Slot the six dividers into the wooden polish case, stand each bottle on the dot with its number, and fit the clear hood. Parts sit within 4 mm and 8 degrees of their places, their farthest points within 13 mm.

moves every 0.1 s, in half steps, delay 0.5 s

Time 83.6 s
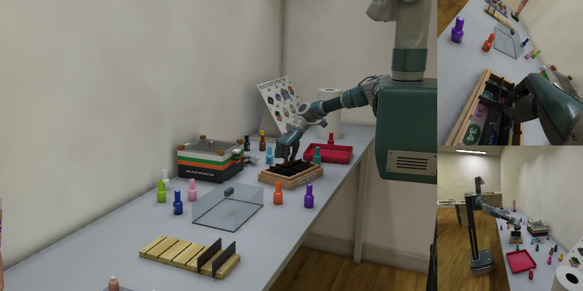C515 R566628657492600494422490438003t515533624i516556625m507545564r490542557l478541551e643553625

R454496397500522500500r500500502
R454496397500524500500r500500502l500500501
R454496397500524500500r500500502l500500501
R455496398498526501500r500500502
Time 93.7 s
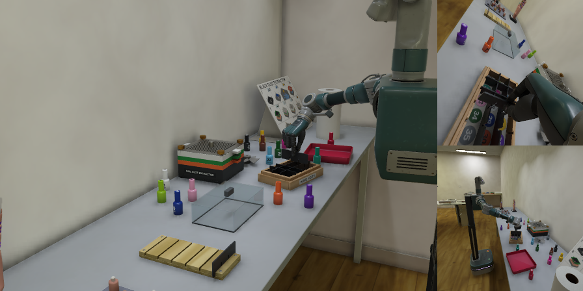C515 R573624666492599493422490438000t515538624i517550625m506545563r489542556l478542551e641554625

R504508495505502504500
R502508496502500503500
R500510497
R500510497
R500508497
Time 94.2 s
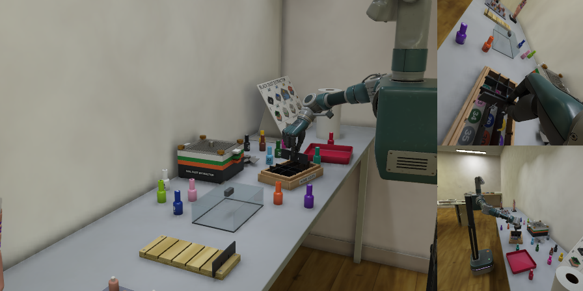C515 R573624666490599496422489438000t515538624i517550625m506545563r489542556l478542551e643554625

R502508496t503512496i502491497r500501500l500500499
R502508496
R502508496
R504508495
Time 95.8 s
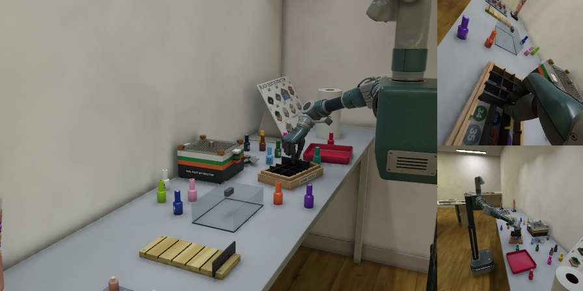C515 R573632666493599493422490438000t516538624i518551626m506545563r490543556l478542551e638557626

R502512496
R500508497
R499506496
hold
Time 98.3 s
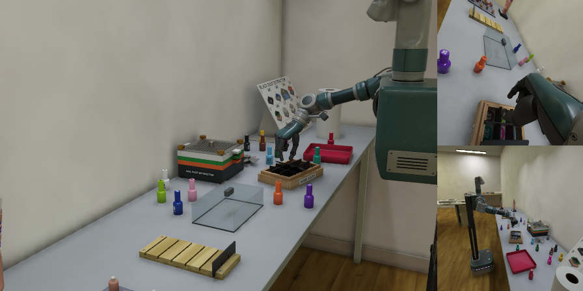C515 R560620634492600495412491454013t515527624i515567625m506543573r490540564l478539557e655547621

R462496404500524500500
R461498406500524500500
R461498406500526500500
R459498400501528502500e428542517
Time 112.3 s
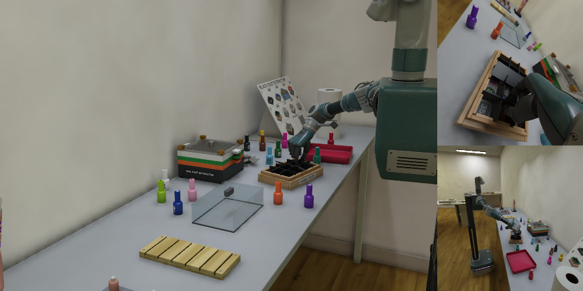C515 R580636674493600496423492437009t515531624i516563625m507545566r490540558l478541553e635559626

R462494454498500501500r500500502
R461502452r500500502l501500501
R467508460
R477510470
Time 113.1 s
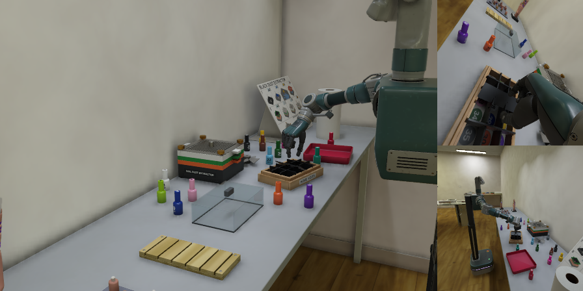C515 R571625663492600496423491437023t515521624i515573625m506544574r490540565l479539559e643554625

hold
hold
R502498499
hold
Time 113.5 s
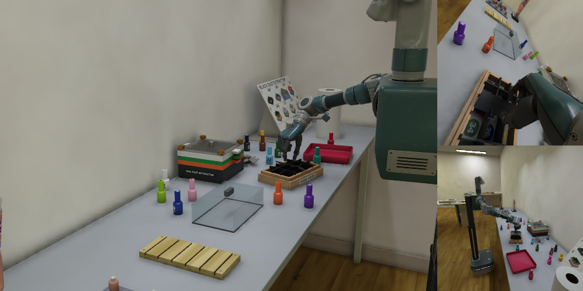C515 R569626660492600495423491437023t515521624i515573625m506544574r490540566l479539560e643554625

R500498497
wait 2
R498504494508500494500
R496510491515500486500
R496514491518500484500
R497516492516500485500
R499518496510500490500
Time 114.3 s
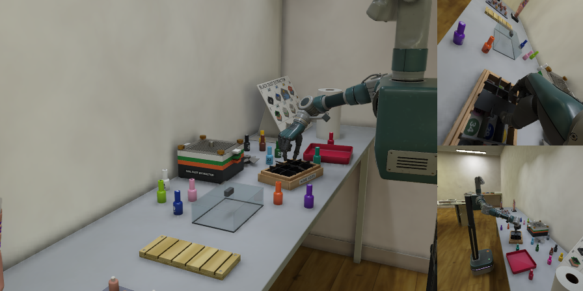C515 R569626661492600495423491437023t515521624i515573625m506544574r490540566l479539560e643554625

R502518496
R503516498
R504510499
R506504501
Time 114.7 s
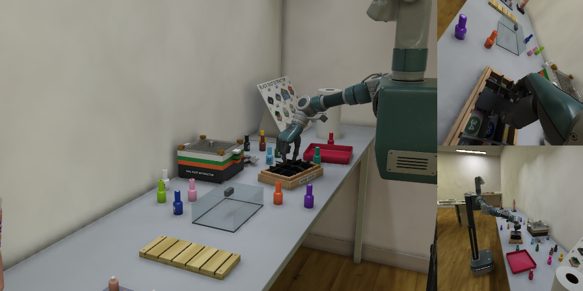C515 R568629660501600505423504437023t515521624i515573625m506544574r490540566l479539560e643553625

R507500502
R507498502
R506496501
R504494499
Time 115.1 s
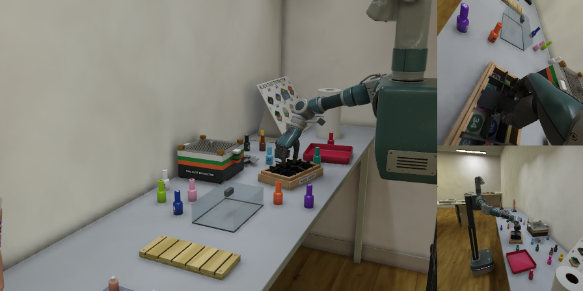C515 R568633660504600508423508437023t515521624i515573625m506544574r490540566l479539560e642554625

hold
R502492499
R503492500
R504490502
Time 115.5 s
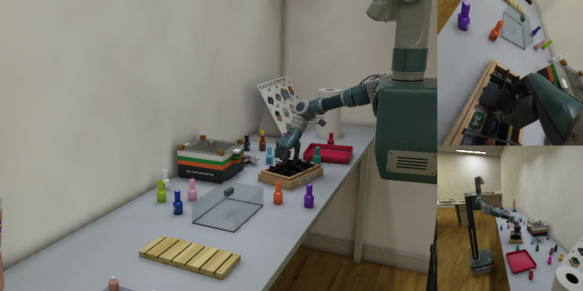C515 R569633661504600508423508437023t515521624i515573625m506544574r490540566l479539560e642554625

R506490501498500504500
R507490502496500505500
R508492504495500506500
R508492504493500508500
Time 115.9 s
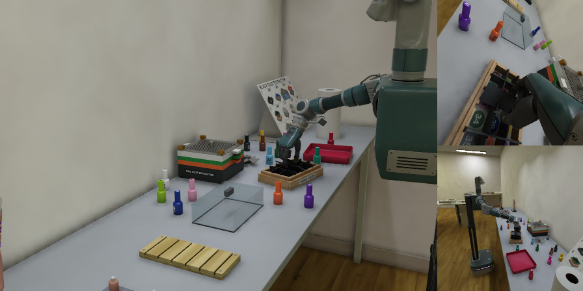C515 R569632662504600508423508437023t515521624i515573625m506544574r490540566l479539560e642554625

R508492504492500506500
R506494501
hold
hold
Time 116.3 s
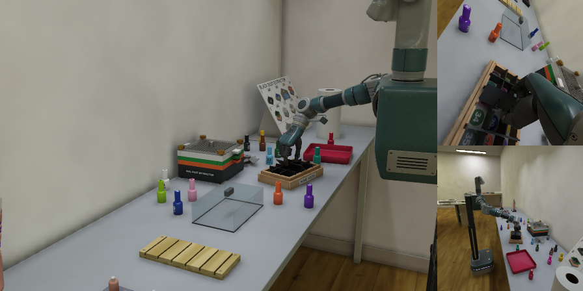C515 R570631663502600506423505437023t515521624i515573625m506544574r490540566l479539560e643554625

hold
hold
hold
R502498499500500503500t500505500i500495500
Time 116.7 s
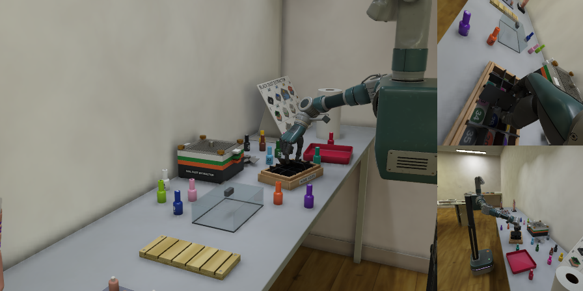C515 R571630664498600502423500437023t515521624i515573625m506544574r490540566l479539560e642554625

R504498499498500504500
R506498501497500502500t500505500
R504498499497500502500t500504500i500495500
R502498499495500504500t500504500i500495500
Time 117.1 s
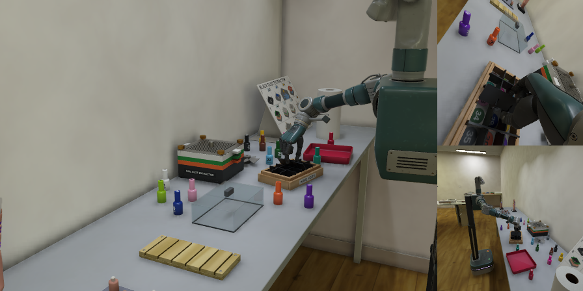C515 R571630664498600502423500437023t515521624i515573625m506544574r490540566l479539560e642554625

R504496499495500504500t500504500i500495500
R504496499496500505500t500504500i500495500
R504498499496500505500t500504500i500495500
Rt500504500i500495500
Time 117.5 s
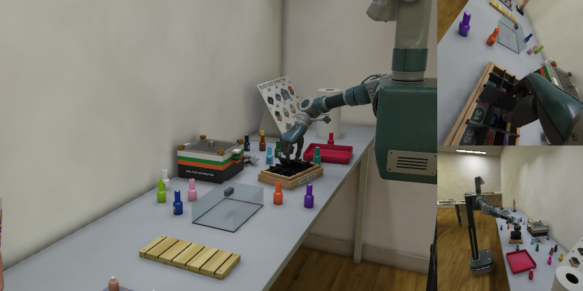C515 R572630664496600500423497437016t515526624i516569625m506544574r490540566l479539560e642555625

R500498497498500501500t500504500i500494500
Rt500504500i501494500
Rt500504500i501494500
Rt500505500i501494500
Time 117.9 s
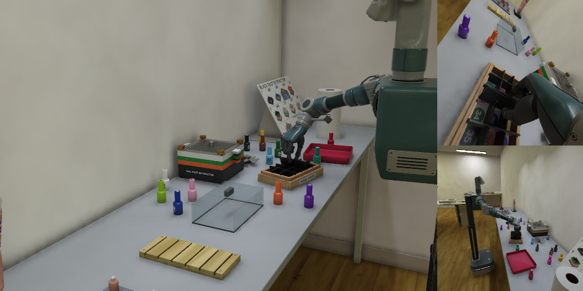C515 R572629665493600497423493437008t515530624i516563626m506544574r490540566l479539560e641555625

Rt499505500i500495500
Rt500505500
Rt500504498i500495498
Rt501509497i501492497m501500498r500501498l500500498
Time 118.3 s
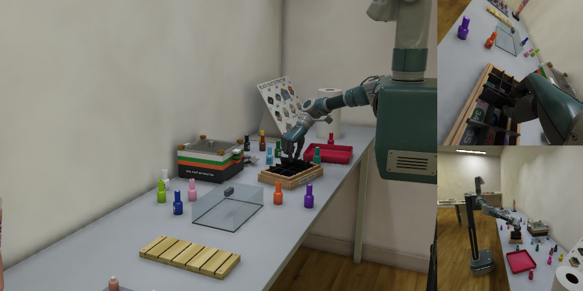C515 R572629665492600496423491437000t515535624i516556626m506544574r490540566l479539560e641555625

Rt502513495i502489496m501500497r500500497
R502494496t502514495i502491497l501500497
R502490496t501513495i501493497m500500497r500500497
R502484496m500500497r500500497l501500498
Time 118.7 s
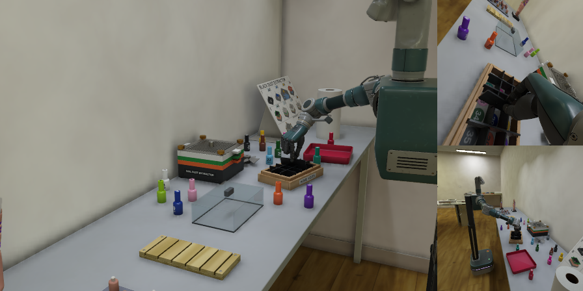C515 R572629665492600496423491437000t515537625i516553626m506544574r490540566l479539560e641555625

R502482496m500500497l500500498
R504480499m500500497r500500497l500500498
R506480501
R506482501t502513496m500500497r500501497l500500498
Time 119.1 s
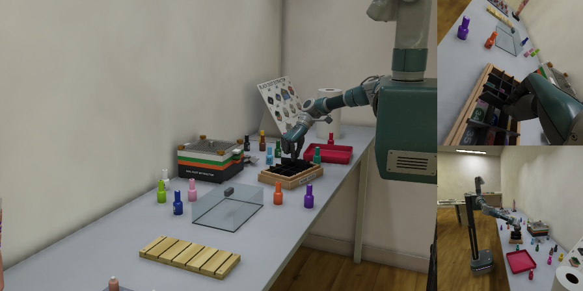C515 R572629665492600496423491437000t515537625i517550625m507544571r490540563l479539557e641555625

R503488500
R502494499m500500497l500501498
hold
R502498496i501494498m500501498r499501499
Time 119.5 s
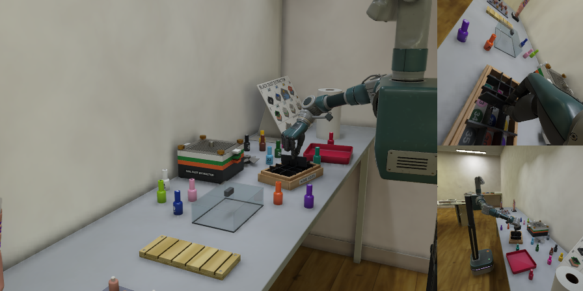C515 R573626665492600496423491437000t515536624i517549625m507544568r491540560l479539555e642554625

hold
Rr499501499l500501499
R502494493505500504500t502514495r500501499
R504492492509498508500
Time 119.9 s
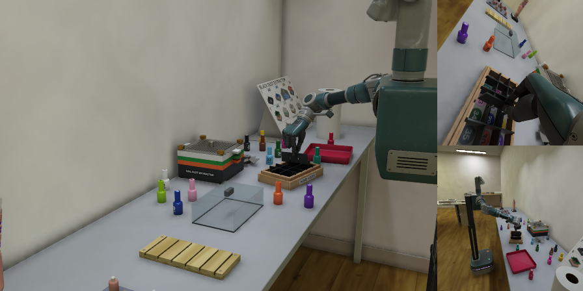C515 R573624666492600496423491437000t515536625i517549625m507544564r491541557l479540553e643554625

R506490491511498511500
R504490492510500510500
hold
hold
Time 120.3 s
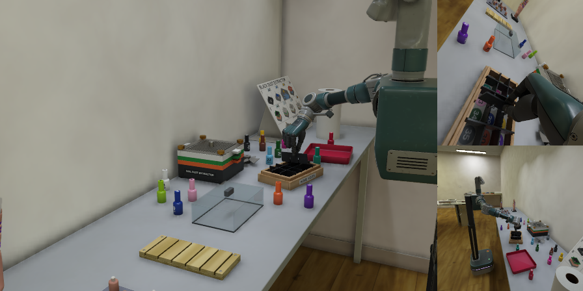C515 R573624666492600496423491437000t515537624i517550625m507545563r490542556l478541552e644553625

hold
R502498496
hold
R503498498501500502500
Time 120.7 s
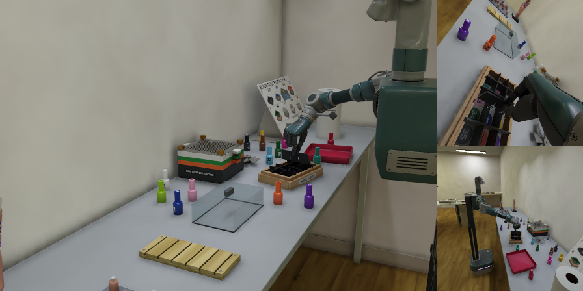C515 R574622665485599503424490436000t515537624i517550625m507545563r490542556l478541551e649551623

R505502496503498508500
R506508498505496514500
R506510498504498512500
R503510498
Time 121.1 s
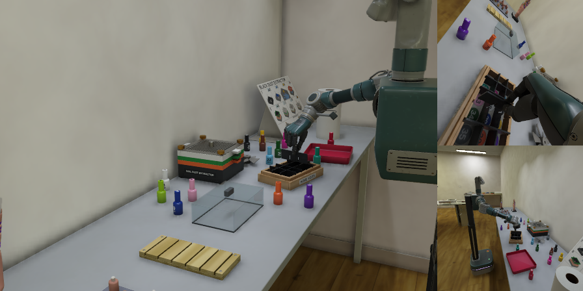C515 R573622665485599503424490436000t515537624i517550625m507545563r490542556l478541551e649551623

R502508496501498502500
R500508497
R500508497
R502510496
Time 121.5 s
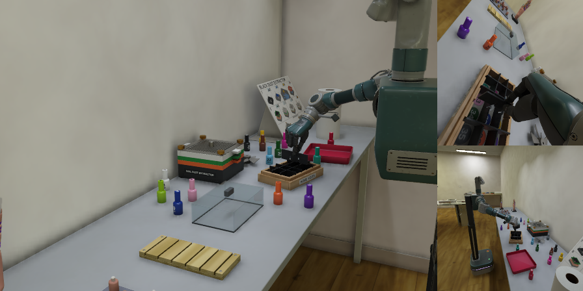C515 R574623665480598504425488435000t515537624i517550625m507545563r490542556l478541551e650550623

R502508496
R502508496
R502506496
R504506495499500498500
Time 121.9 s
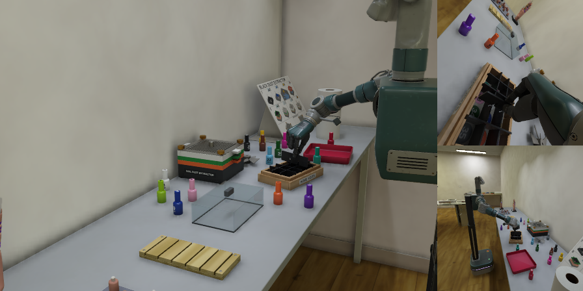C515 R574625665477597505426486434000t515537624i517550625m507545563r490542556l478541551e650550623

R500508497495500494500
R499510498494500492500
R497506500495502494500
R500500497
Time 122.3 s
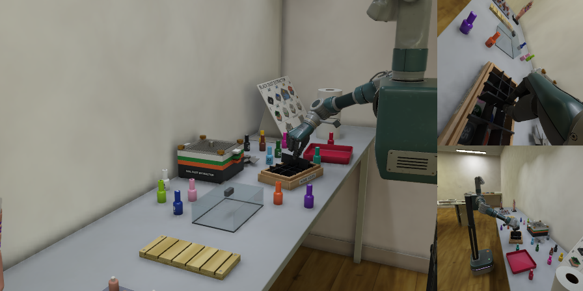C515 R574628665477597505426486434000t515537624i517550625m507545563r490542556l478541551e649551623

R502498496500500500500
hold
hold
R500504497
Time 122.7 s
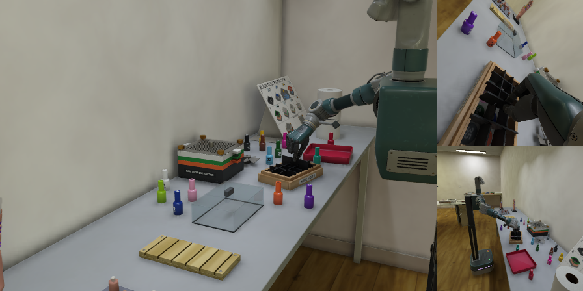C515 R574630665481598502426487434000t515537624i517550625m507545563r490542556l478541551e646553624

R499510498
R500516497
R500516497
R502514496
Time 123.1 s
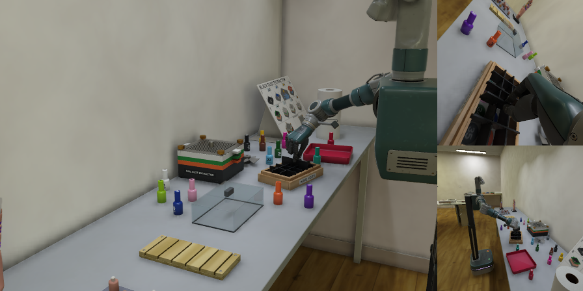C515 R574630665482598502425487435000t515537624i517550625m507545563r490542556l478541551e646553624

R502512496
R500508497
R500506497
hold
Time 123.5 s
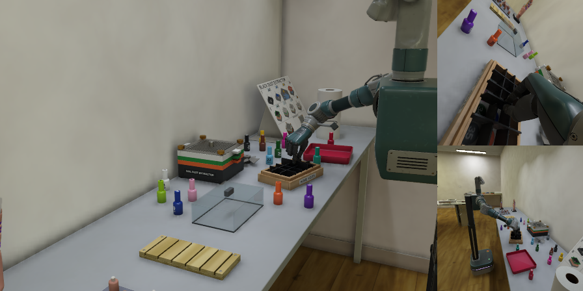C515 R574633665482598501425487435000t515537624i517550625m507545563r490542556l478541551e644554625

hold
Rt502510497i501495498r500501500
R502498496t501503499i500498499r500501500
Rt500499500i500501500r500499500
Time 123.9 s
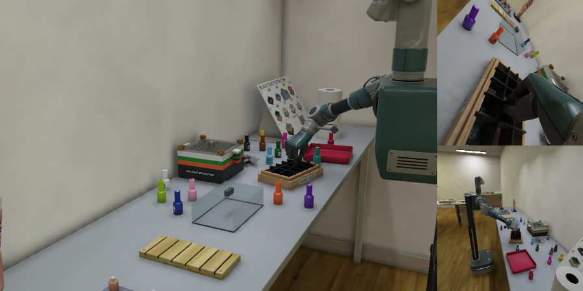C515 R574635665482598501425487435000t515537624i517550625m507545563r490542556l478541551e644555625

Rt500499500r500499500
Rt500499500i499503501
R502496499t500499499i499504501
R502492499t501495500i499509501m500499502r500500501l500499501
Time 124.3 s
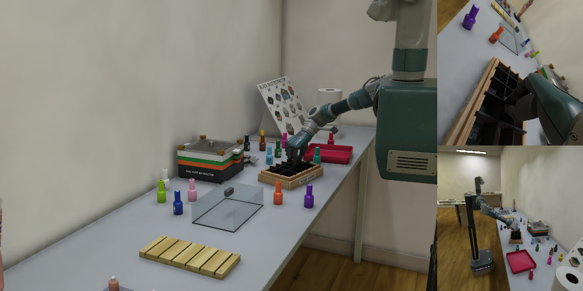C515 R574636665482598502425487435000t515538624i517550625m507545563r490542556l478541551e643555625

R499484496t500489500i497520500m500499506r500498503l501498503
R500462493t500485500i498521499m500498507r500499506l500498505
R497440487500502500500t500483500i499519498m500499507r500499504
R491432469500506500500t500490500i500510499m500500505r500500503l500500502
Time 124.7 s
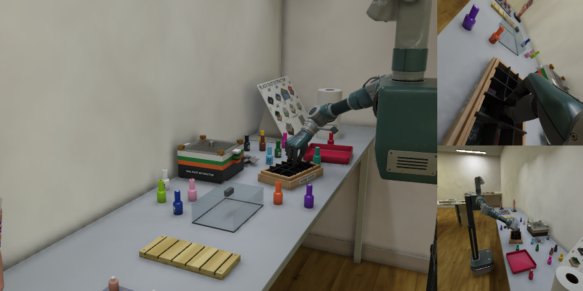C515 R574636665482598501425487435000t515535625i517551626m507545563r490542556l478541551e644555625

R483440448499510498500t500496500r500500502l501500502
R473456422499516496500t500501500m500500503
R464470404500524493500t500502500r500500502
R460480392498530491500r500500502l500500502
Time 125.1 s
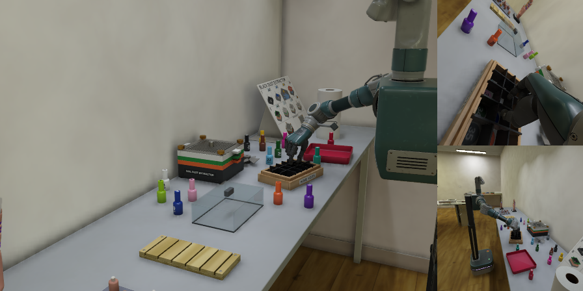C515 R574629664482598502425487435022t515520624i515572625m507543570r490540561l478539556e647552624

R459482390496534491500
R460484392496536491500r500500502
R460482392496536491500l500500501
R460482395495536494500e496496501
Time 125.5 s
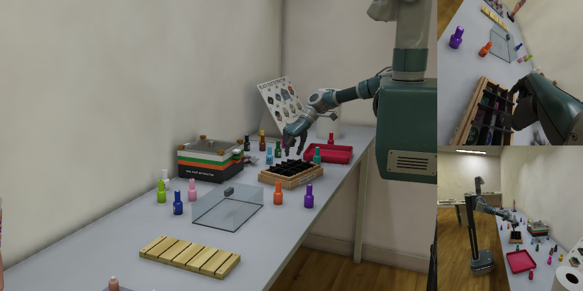C515 R570620652485599503419489442028t515516624i515576625m507543573r490540563l479539557e654547621

R462484398495534494500
R462488401495530494500
R465494401495528494500
R468508419495522496500
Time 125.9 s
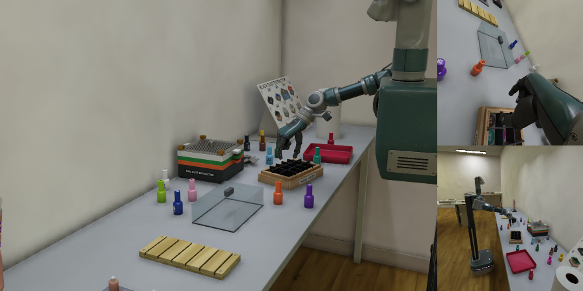C515 R560615627494600504406495467027t515517624i515576625m507543574r490540565l479539559e660540618

R478526441496514498500
R488538464499508498500
R495540481
R501528492
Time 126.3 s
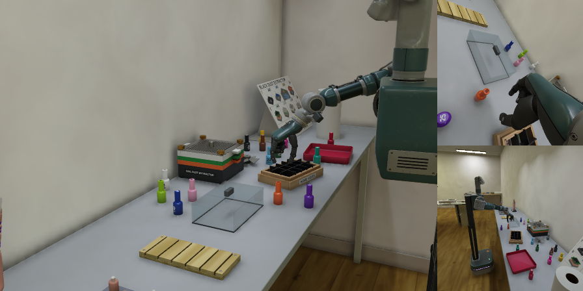C515 R554613609498600502401499486027t515517624i515576625m507543574r490540566l478539560e658541620

R502510496
hold
hold
R501514502t500504500i500495500
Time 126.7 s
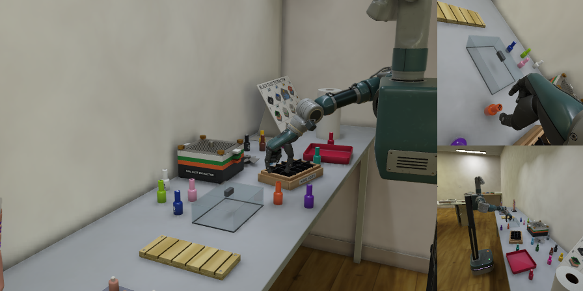C515 R549619598500600500400500496027t515517624i515576625m507543574r490540566l478539560e651548623

R500530507t500505500
R501538504t500505500i500495500
R501534502t500504500i500494500
R502528499t500504500i500494500
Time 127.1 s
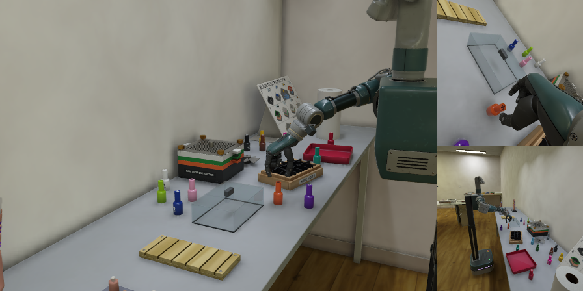C515 R549621598500600500400500496027t515517624i515576625m507543574r490540566l478539560e649549623

R502520496t500504500i500494500
R502510496t500504500i501494500
R500502497t500504500i501494500
Rt500505500i501494500
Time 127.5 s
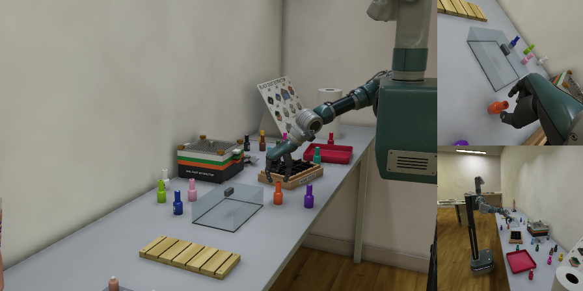C515 R549628599500600500400500496019t515523624i515570626m507543574r490540566l478539560e648551624

Rt500505500i501494500
Rt500502500i500496500
Rt500505499i500494498m499501499
Rt501511497i502489496m500500497r500500497l501500498
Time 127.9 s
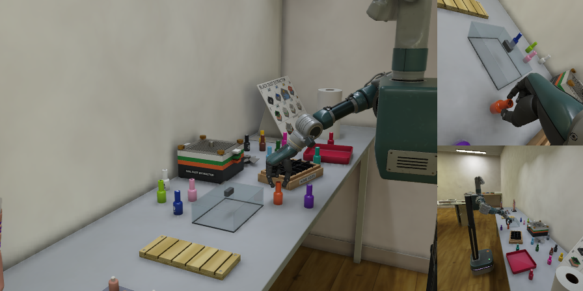C515 R549631599500600500400500496011t515527624i516563626m507543574r490540566l478539560e647552624

R502496496t501515495i502486494
R502482499m500500497l501500497
R502460499t501516495i502485495m500500497r500500497l501500497
R504434505m500500497
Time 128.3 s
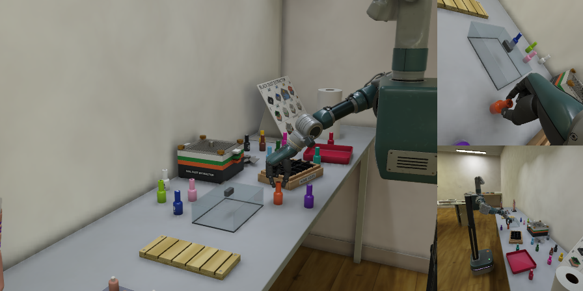C515 R549631599500600500400500496008t515529625i516559626m507543574r490540566l478539560e647552624

R509418516m500500497r499500497l500500498
R518414537m500500497r499500497l500500498
R528422557498500501500
R535442576m500500497r500501497l500501498
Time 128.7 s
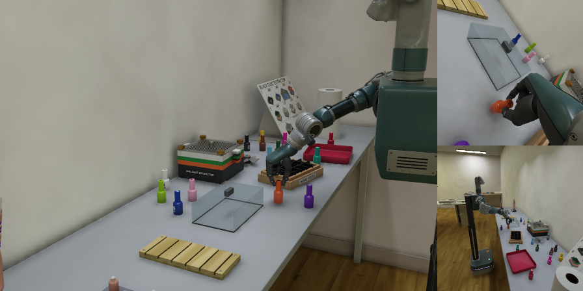C515 R549627599500600500400500496006t515530624i516559625m506544570r491540562l479539557e648551624

R540462588e542468476
R542478594
R544488597m500501498r500501499l500501499
R546494596
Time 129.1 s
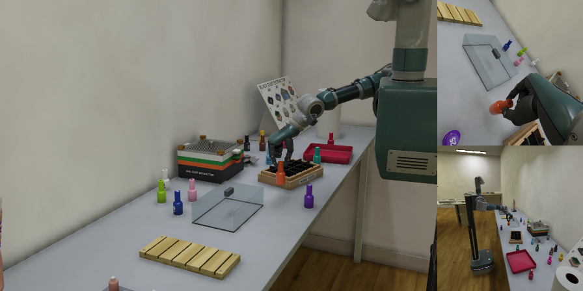C515 R552612605500600501400500496006t515530624i516559626m507544567r490540559l479539554e654545622

R546496596
R543496596t502516496m500500499r500501499l500501499
R544496597
R543496596
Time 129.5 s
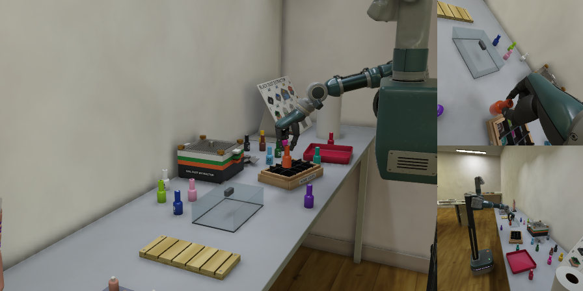C515 R560605625500600500400500496006t515530624i516559626m507544565r490541557l479540552e663537617

R544496594502500499500
R543500593
R541506587
R532526569
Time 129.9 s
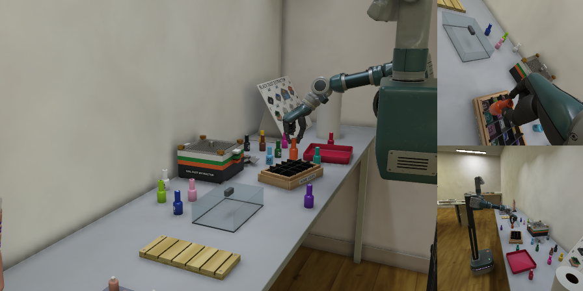C515 R570605646500600499400500496007t515530624i516559626m507545563r490542556l478541551e666536615

R524542547
R512544526
R506536511
R503520500
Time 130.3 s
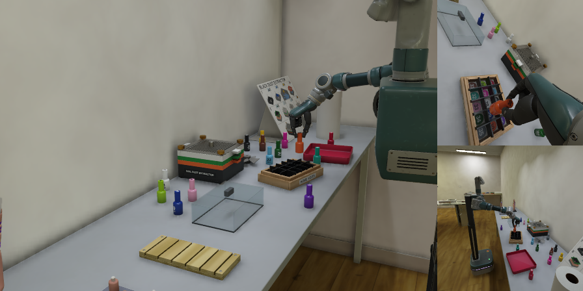C515 R579605667500600500400500496007t515530625i516559626m507545563r490542556l478542551e663539617

hold
hold
hold
R503504498
